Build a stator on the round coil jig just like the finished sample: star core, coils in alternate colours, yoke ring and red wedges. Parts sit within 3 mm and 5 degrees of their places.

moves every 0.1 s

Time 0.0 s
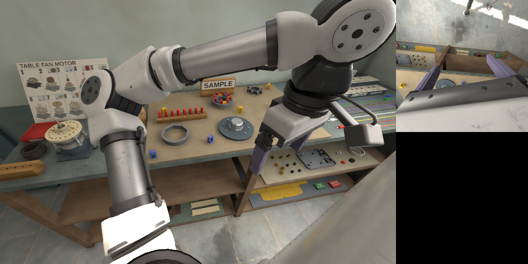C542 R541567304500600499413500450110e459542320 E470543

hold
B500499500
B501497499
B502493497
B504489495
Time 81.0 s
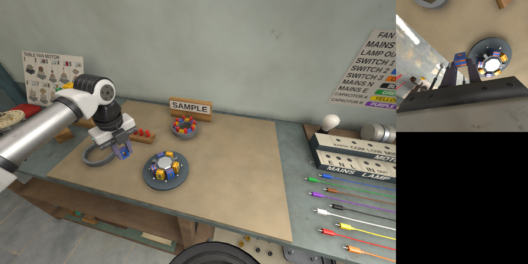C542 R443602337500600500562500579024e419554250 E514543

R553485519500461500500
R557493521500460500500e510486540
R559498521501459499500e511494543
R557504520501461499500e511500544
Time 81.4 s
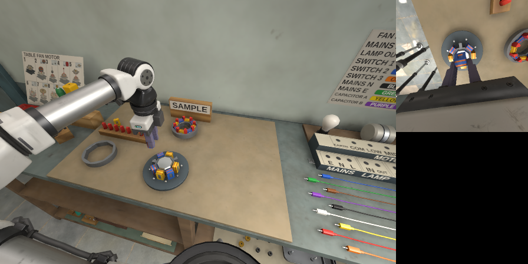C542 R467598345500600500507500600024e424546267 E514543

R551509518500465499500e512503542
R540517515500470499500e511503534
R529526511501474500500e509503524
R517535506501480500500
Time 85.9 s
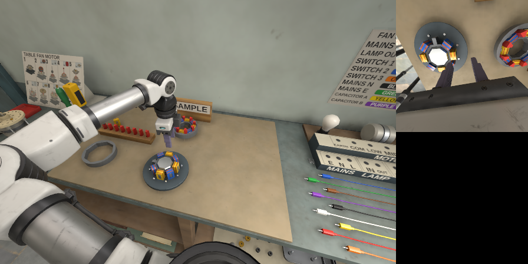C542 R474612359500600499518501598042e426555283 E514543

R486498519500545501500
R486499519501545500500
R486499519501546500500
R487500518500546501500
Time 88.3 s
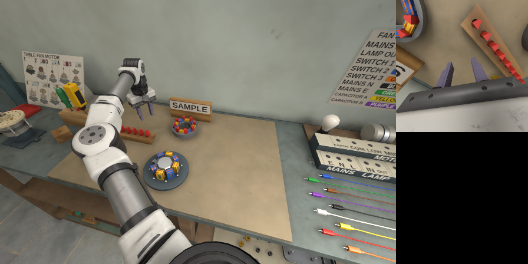C542 R440619403500600500426500433042e446569314 E514543

R499506502
hold
R500501500500500500500
hold
hold
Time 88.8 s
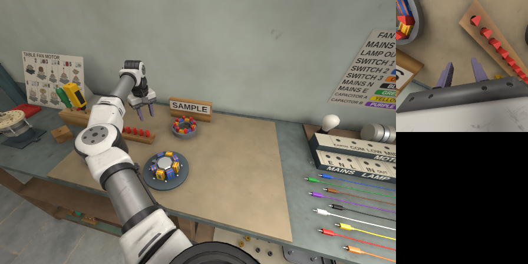C542 R440621404500600500424500435042e446570314 E514543

B500502500
B500507500
B499514500
R499500500 B498521500
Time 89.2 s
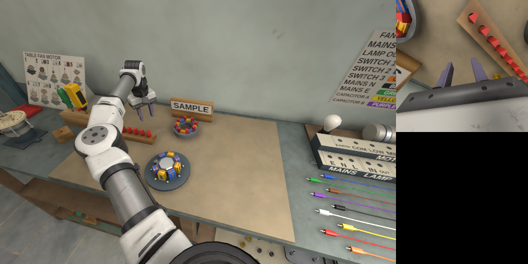C542 R440621404500600500424500435042e446570314 E514543

B498528501
B498533501
B498537501
B497539500
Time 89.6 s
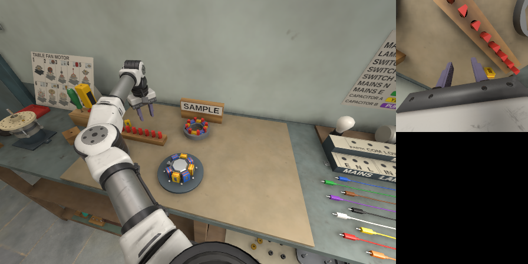C542 R440621404500600500424500435042e444570314 E514543

B497540500
B498539501
B498537501
B498533500
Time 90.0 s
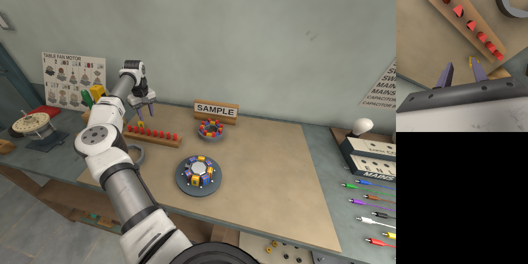C542 R440621404500600500424500435042e446570314 E514543

B498528500
B498522501
B499516501
B500509500
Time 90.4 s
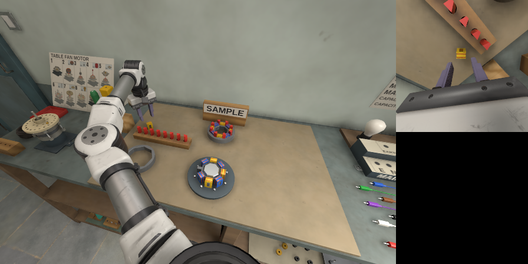C542 R440621404500600500424500435042e446570314 E514543

hold
hold
hold
hold
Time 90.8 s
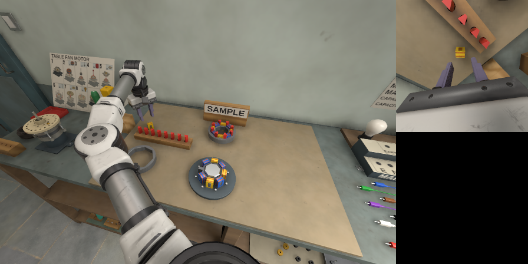C542 R440620404500600500424500435042e446570314 E514543

hold
R501503500500504500500
R502506500500508500500
R503511500500512500500
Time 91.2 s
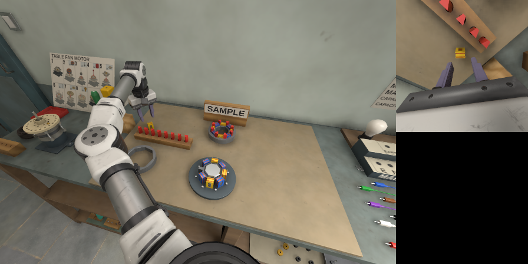C542 R440622404500600500421500439042e446571314 E514543

R503516501500515500500
R502520501500513500500
R502521501500509500474
R501514500500505500500
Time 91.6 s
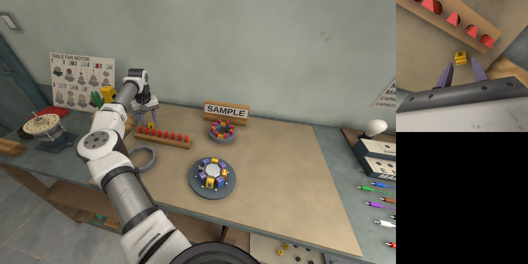C542 R441630404500600500411500455042e445575314 E514543

R500506500
R500501500
hold
hold
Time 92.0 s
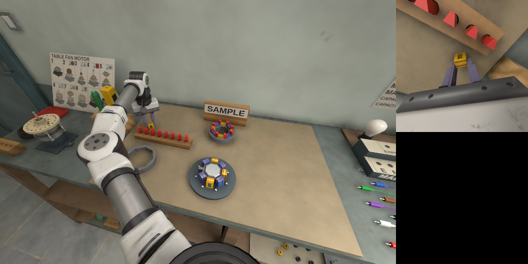C542 R441631404500600500410500456024e445575314 E514543

hold
R500500500500500500491
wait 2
R500496500
R501490499500499500500
R503480497500497500500
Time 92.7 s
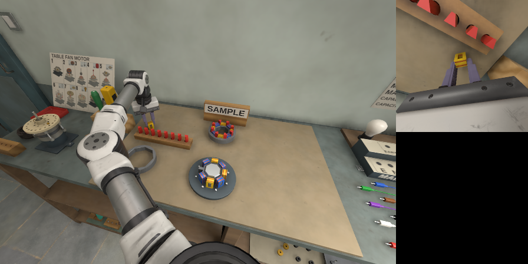C542 R442629404500600500410500456024e445575313 E514543

R506472493500495500500
R513467484499492500500
R519467475499489500500
R527474465500487499500
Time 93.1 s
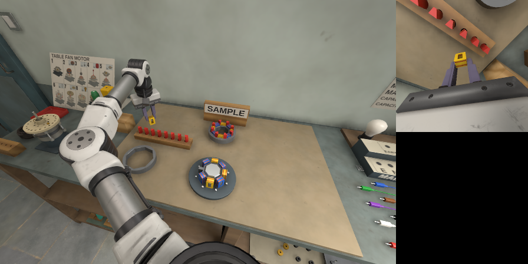C542 R446618399500600500415500448024e441568308 E514543

R533483458500485499500
R537492454499483499500
R539498452498483499500
R539501451499482499500
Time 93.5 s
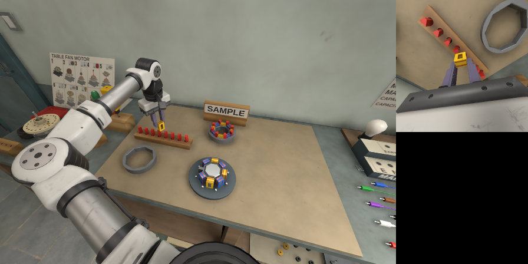C542 R462611379499600500431500428024e431565296 E514543

R539501451499482499500
R539501451499482498500
R539502451499483498500
R538506453499484499500e493502487
